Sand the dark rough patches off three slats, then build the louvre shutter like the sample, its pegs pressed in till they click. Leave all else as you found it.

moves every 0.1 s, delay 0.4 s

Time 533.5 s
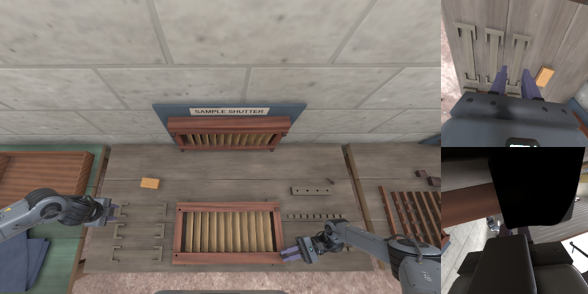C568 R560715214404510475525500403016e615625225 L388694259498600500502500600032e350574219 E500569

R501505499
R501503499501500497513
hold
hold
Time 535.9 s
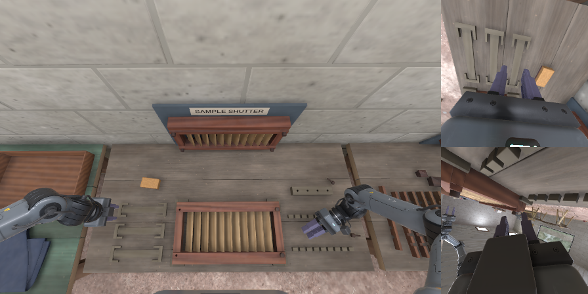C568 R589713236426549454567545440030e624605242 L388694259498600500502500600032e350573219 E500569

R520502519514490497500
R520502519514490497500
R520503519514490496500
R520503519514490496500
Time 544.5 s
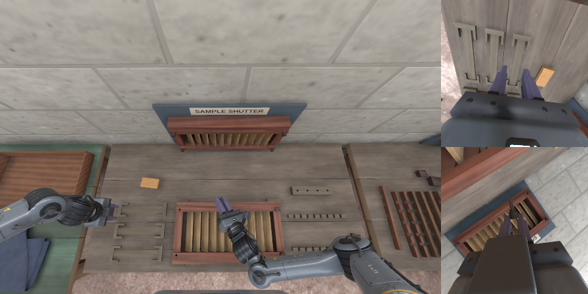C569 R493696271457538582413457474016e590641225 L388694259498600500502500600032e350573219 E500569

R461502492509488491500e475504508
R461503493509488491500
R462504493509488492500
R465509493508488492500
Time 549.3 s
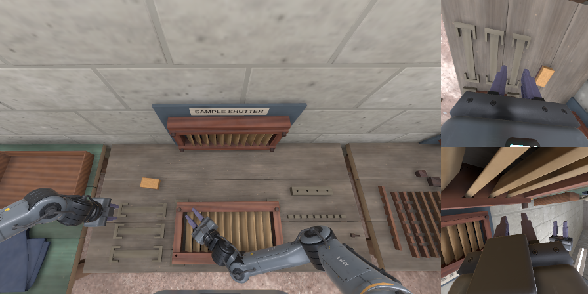C568 R465711257436544563431505427029e572644232 L388694259499600500502500600032e350574219 E500569

R552504493494497486500
R552504493494497485500
R553504493493497485500
R553504493493497486500e531472504
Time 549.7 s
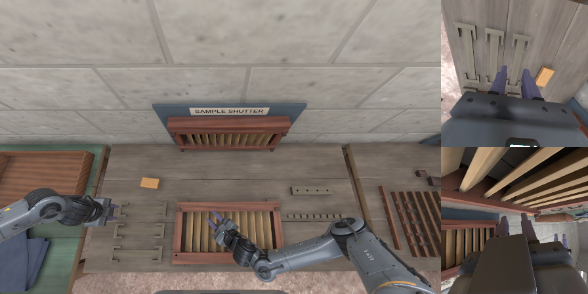C569 R489712254445563554438512423029e592636238 L388694259499600500502500600032e350573219 E500569

R553504493494496486500
R553504493494496485500
R553503493493497485500
R553503493493497486500
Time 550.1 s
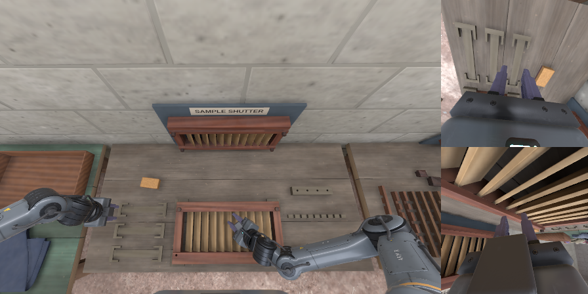C569 R509714251457577546444517419029e608625239 L388694259499600500502500600032e350573219 E500569

R554503494493497486500
R554502493493497485500
R553502493494497485500
R554502493494496486500
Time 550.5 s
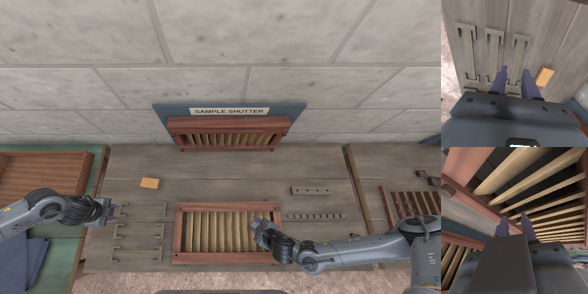C569 R536715247475591534453520414029e621612238 L388694259499600500502500600032e350573219 E500569

R554502493493496486500
R555501493493497485500e508484496
R554501493493497485500e507486496
R553501493493497485500e505490496
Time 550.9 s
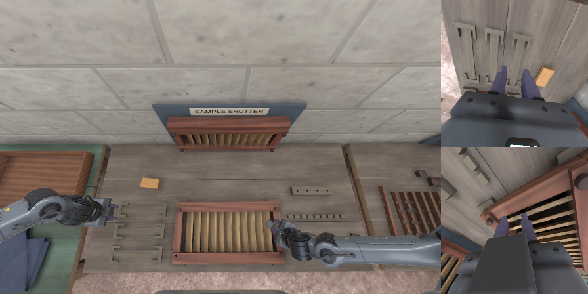C568 R557716244492596525461520410029e629601234 L388694259499600500502500600032e350573219 E500569

R554501492493497485500e504492497
R554500493494497485500e504493496
R554500493494497485500e503495497
R554500493493497486500e501497500
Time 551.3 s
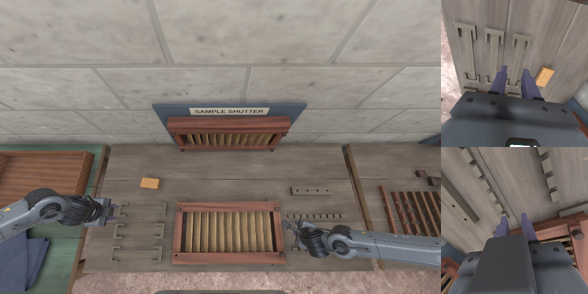C568 R585717240515598514472518406029e634593231 L387694259499600500502500600032e350573219 E500569

R554500494493497486500
R554500494493496485500
R554499493493496485500
R552499494494497486500
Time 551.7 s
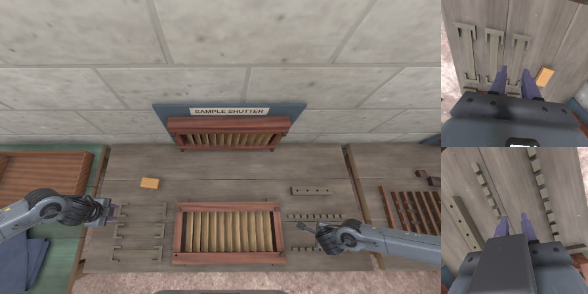C568 R609717236536593506480514403029e635590229 L388694259499600500502500600032e350574219 E500569

R551501494494497486500
R545503494494497487500
R529509497496498491500
R513514499
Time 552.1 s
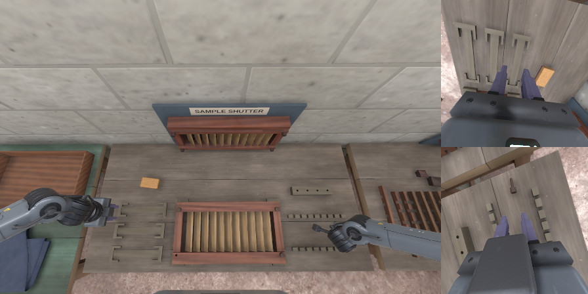C569 R630717234554584499487507401029e635590230 L388694259498600500502500600032e350573219 E500569

R502510499500500499500
R500503500
hold
hold
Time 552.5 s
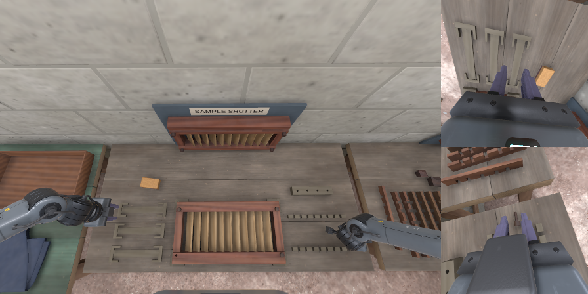C569 R651718231569572495492500400029e633595232 L388694259498600500502500600032e350573219 E500569

hold
R500510500
R501518500500501500500
R499519500
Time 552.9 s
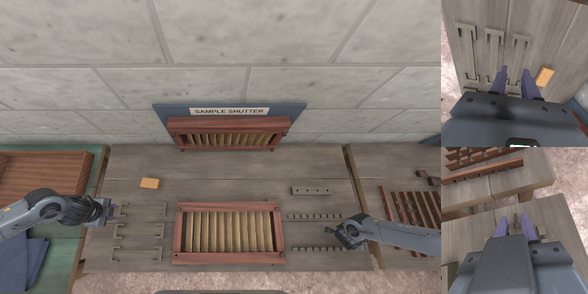C569 R653721231571570494492500400029e632597233 L388694259498600500502500600032e350573219 E500569

R499515500
R500512500
R500510500
R500506500
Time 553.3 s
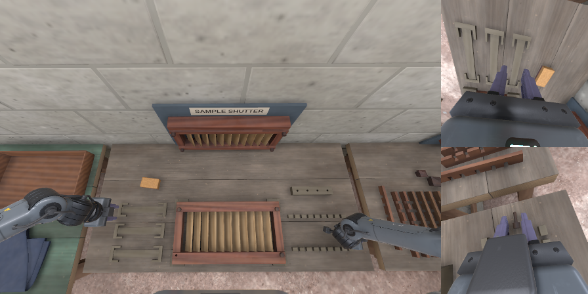C569 R653726231571570494491500400029e630600234 L387694259498600500502500600032e350573219 E500569

hold
R500502500500500501471
hold
hold
